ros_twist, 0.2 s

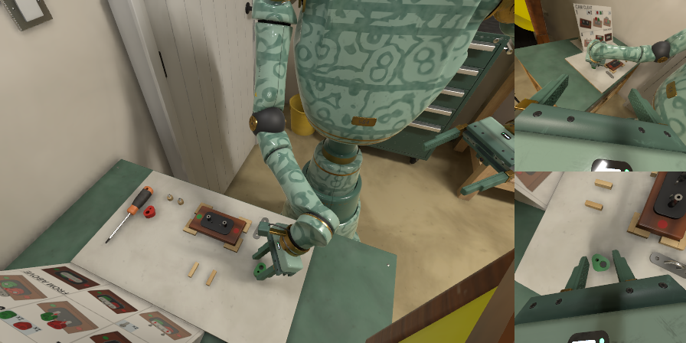R 463 -223 45, 19 -56 -81, -94 -34 1, 43. L 303 143 306, 34 -86 -39, -92 -38 5, 110. Base. Camera 725 -185 709, -65 -11 -75, -15 99 -1

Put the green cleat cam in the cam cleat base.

right_twist: {linear: {x: 0.000, y: -0.001, z: -0.053}, angular: {x: -0.03, y: -0.03, z: 0.04}}
right_gripper: {position: 0.043}
left_twist: {linear: {x: 0.000, y: 0.000, z: 0.000}, angular: {x: 0.00, y: 0.00, z: 0.00}}
left_gripper: {position: 0.110}
cmd_vel: {linear: {x: 0.000, y: 0.000}, angular: {z: 0.00}}
